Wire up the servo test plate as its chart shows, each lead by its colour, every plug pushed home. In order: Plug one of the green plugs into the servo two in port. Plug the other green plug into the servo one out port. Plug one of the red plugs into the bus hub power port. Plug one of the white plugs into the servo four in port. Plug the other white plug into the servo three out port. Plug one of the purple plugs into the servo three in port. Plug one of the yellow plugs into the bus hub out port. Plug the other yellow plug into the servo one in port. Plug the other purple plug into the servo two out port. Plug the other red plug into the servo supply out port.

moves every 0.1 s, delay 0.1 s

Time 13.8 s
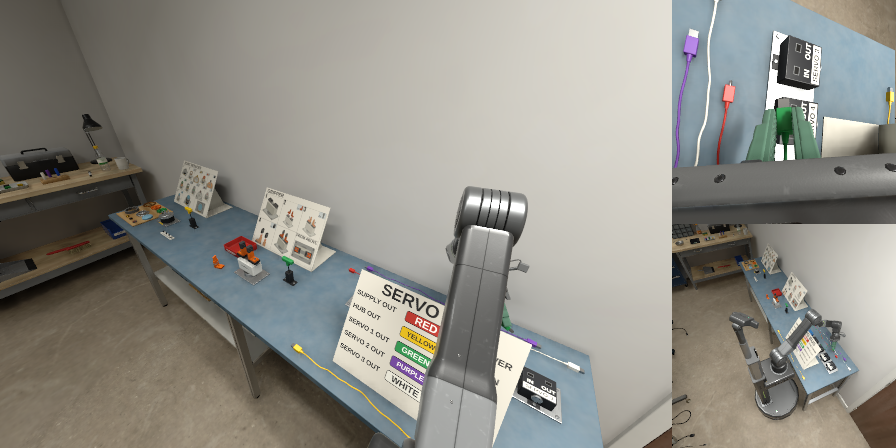C529 R625652375523578442467450420015e569550351

R446500529502478530500
R446504528503477530500
R447509526504477531500
R448513523504477531500
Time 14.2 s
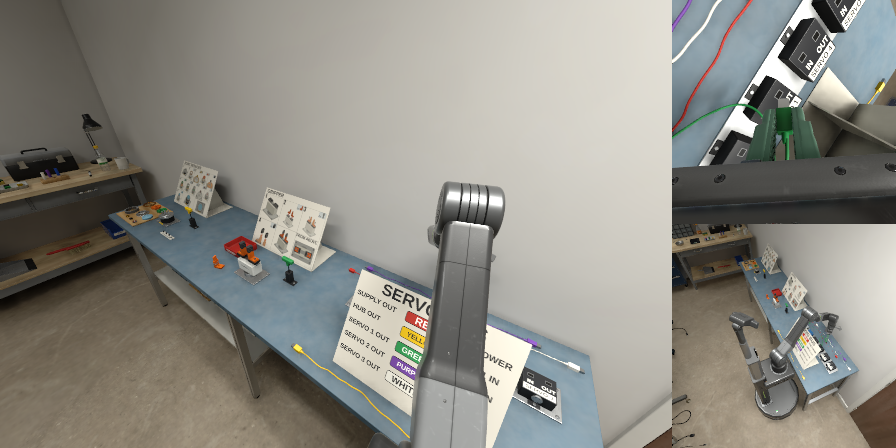C529 R601651388504586449519449416015e560549353

R451517518504478531500
R455520513504479531500
R464522508504482529500
R475521503504485526500
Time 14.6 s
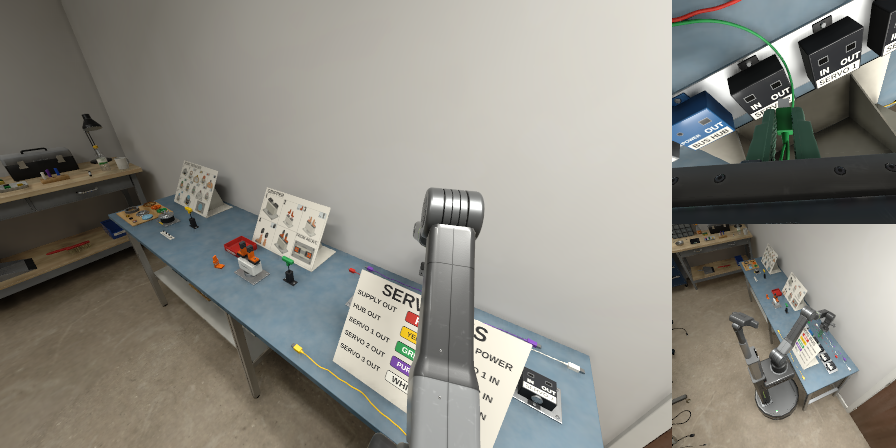C529 R577660398478584451569478431015e557557360

R487515501503490519500
R495509499502495512500
R499505498
R500501498501500502500
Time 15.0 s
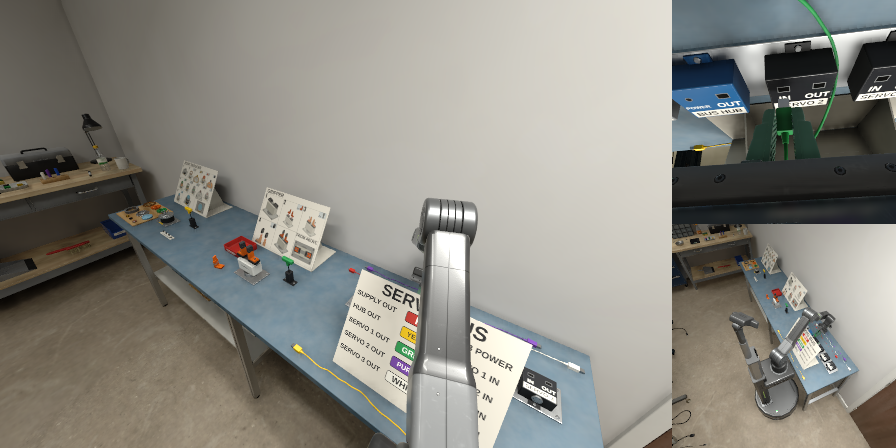C529 R572666398464579450580500441015e559562363

hold
hold
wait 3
R501500498
hold
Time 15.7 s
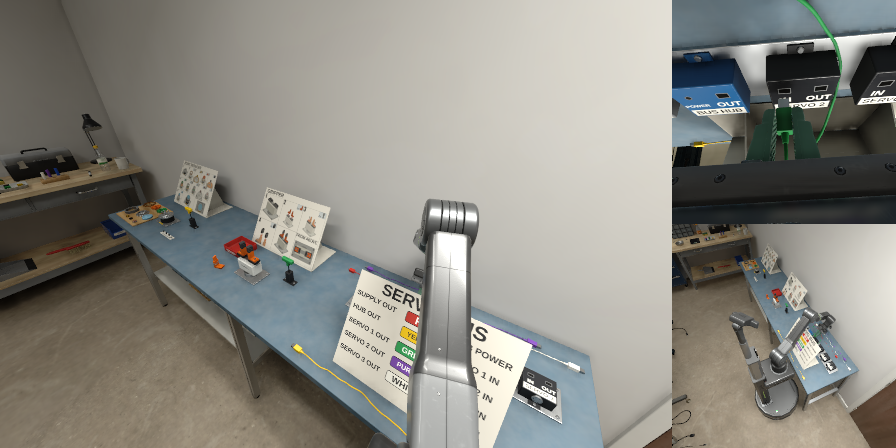C529 R572666398463579451580501441015e559562363

hold
R500499499
hold
R500500499
R501502500500500499500
R501503500
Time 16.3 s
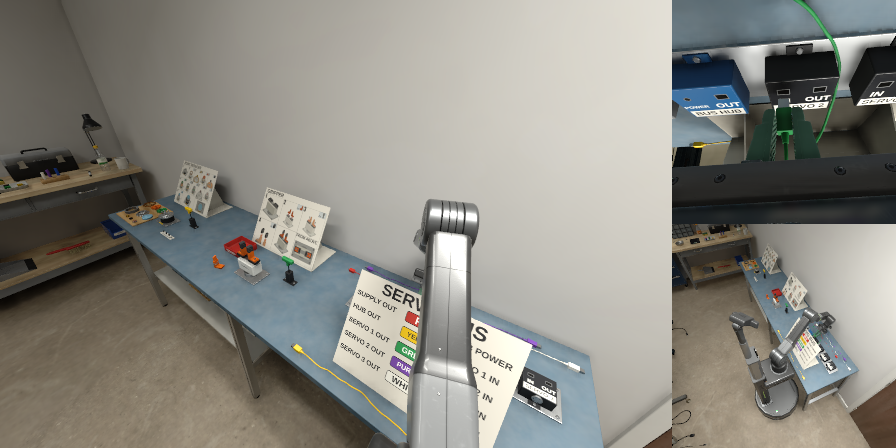C529 R572666398463579451580501441015e559562363

R500503499
R500503499
R500503499
R500503499
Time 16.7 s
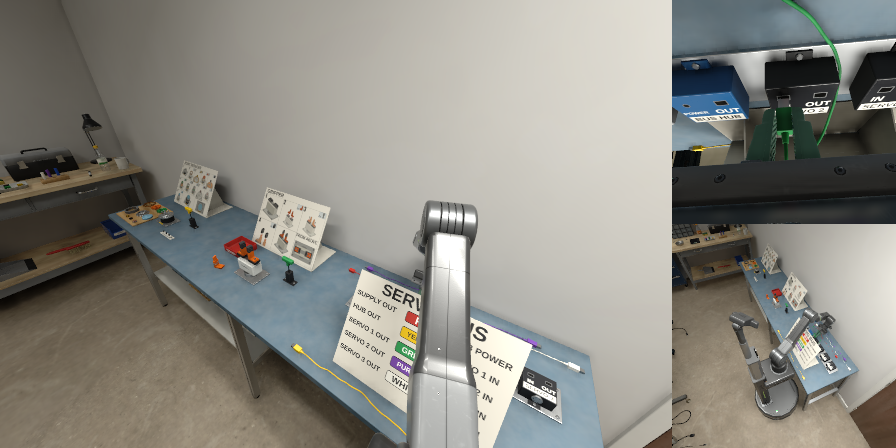C529 R572668399463579451580500441015e559563364

R500504498
R500503498
R500502499500500500500
hold
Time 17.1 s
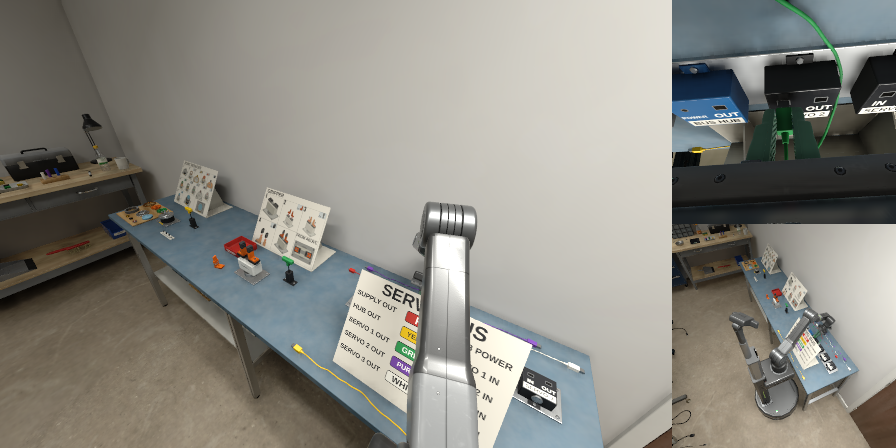C529 R572669398463579450580500441015e560564364

hold
R500505499
R500509499
R500509499
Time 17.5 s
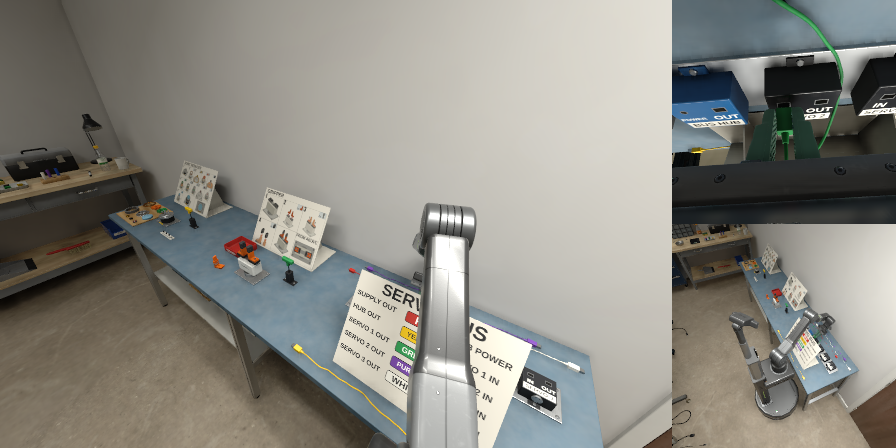C529 R572670399463578450581500441015e560565365

R500510499
hold
R500509499
hold
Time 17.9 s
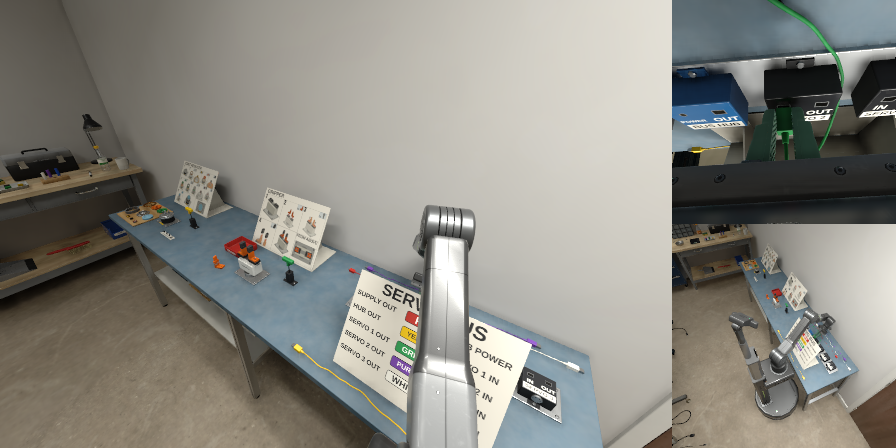C529 R573671399463578449580500441015e560566366

hold
R500503499502500498500
R499499499503500497500
R499498499504500497500
R500498499504500498500
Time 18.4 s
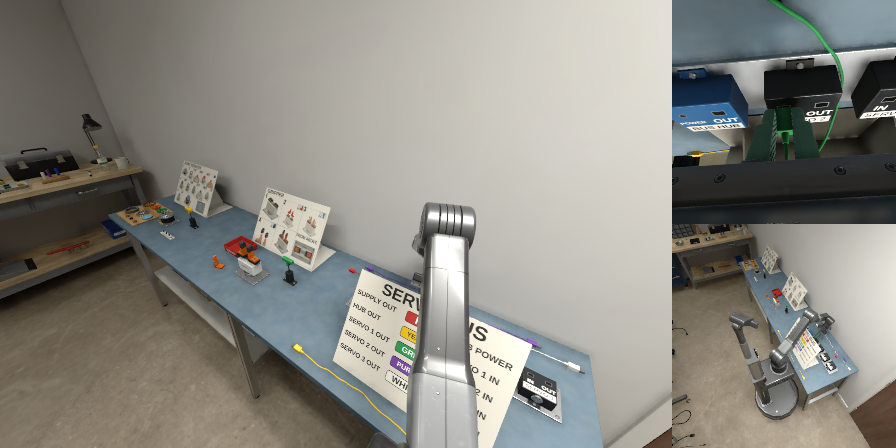C529 R572671398465580451581499441015e559564365

R500501499
R500505499
R500508499
R500508499
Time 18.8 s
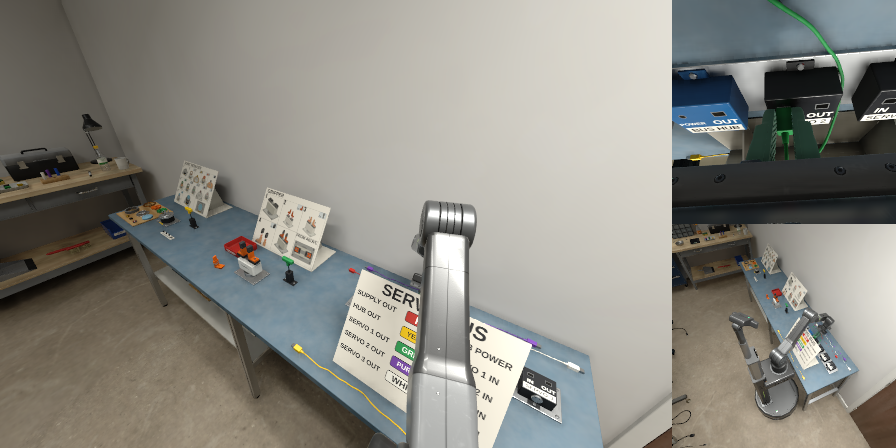C529 R572672398465581453581500441015e559563364

R499508498
R499509498
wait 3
R500504499
R500500499501500498513
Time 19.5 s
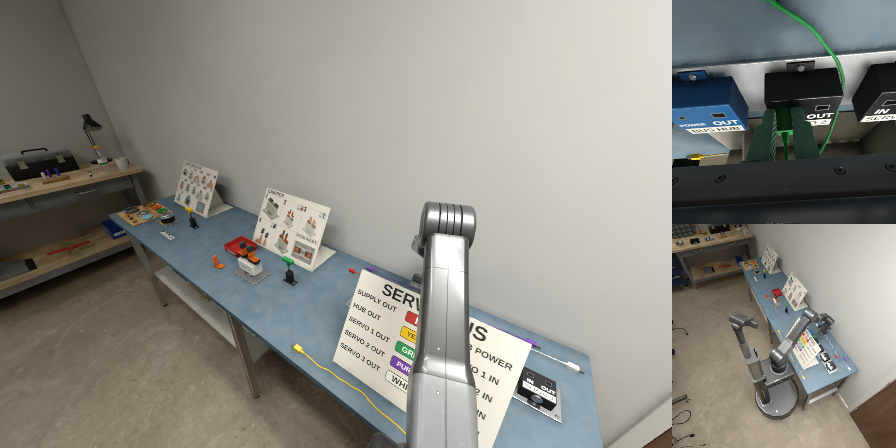C529 R572672399465581453581500441015e559564365

R500499499
hold
hold
R500499499501500500500
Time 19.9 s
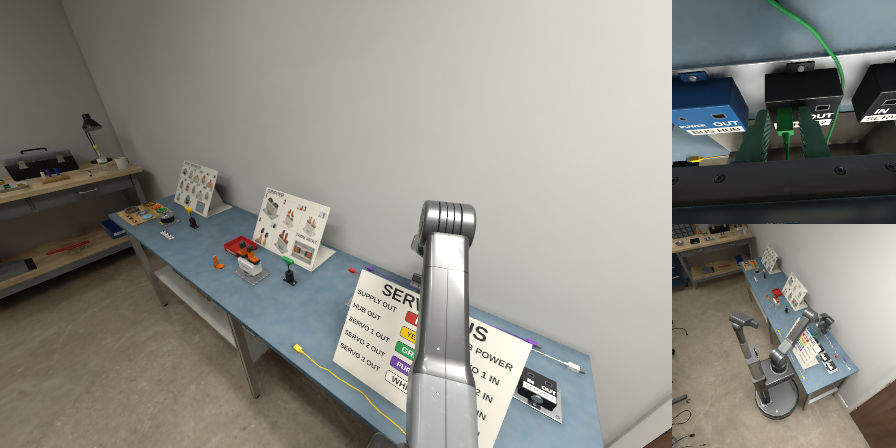C529 R572672398466582453581499441028e559563364

hold
hold
R500493498
R500487499
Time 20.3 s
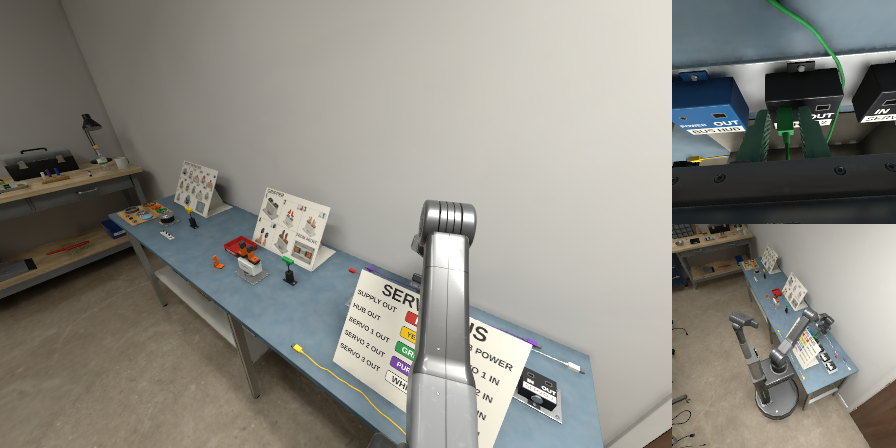C529 R572671398466582454581500441028e558562363

R500484499
R500481499
R500473498499502500500
R499463496497504501503
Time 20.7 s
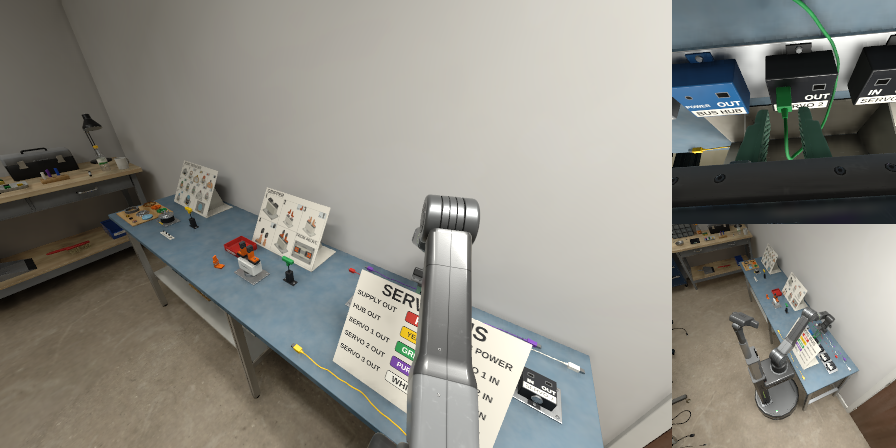C529 R572664398466582454580500440028e558559361

R495454488492505501500
R491451481486508501500
R490457479484514498500
R492466481487519494500
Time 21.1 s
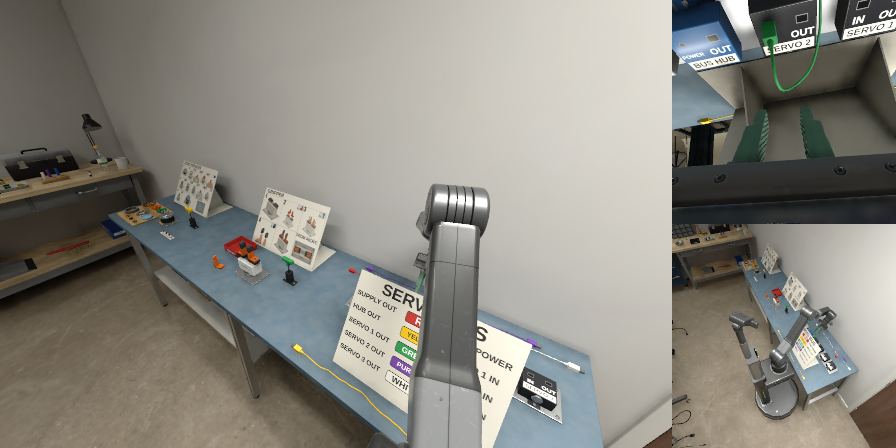C529 R569642392459573446571488430031e557549354

R495477489496521491500
R498486496504520490500
R500492499505515492500
R500495500503510495500
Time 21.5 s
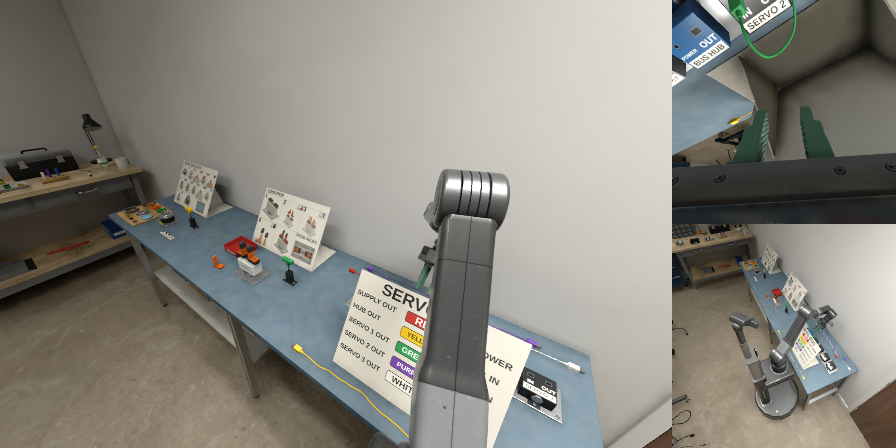C529 R568635389455579458546480413031e556539345

hold
R500499499501501500500
hold
hold
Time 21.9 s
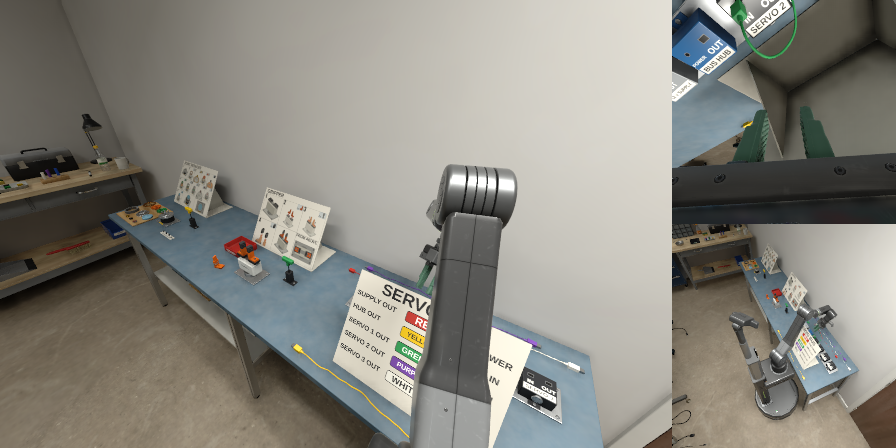C529 R568634390454580461541481411031e556538343

B500501500
B500507500
B500518500
B501531500
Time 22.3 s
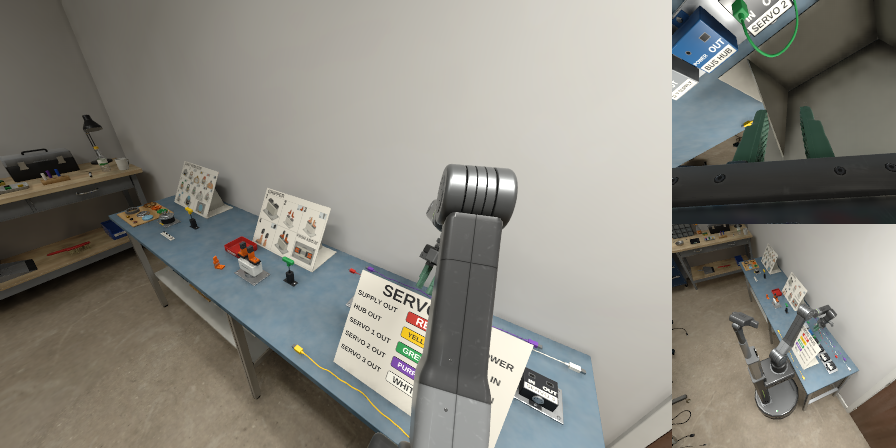C529 R567634390454580462542481411031e556538343

B501542500
B501551500
B501557500
B502561499
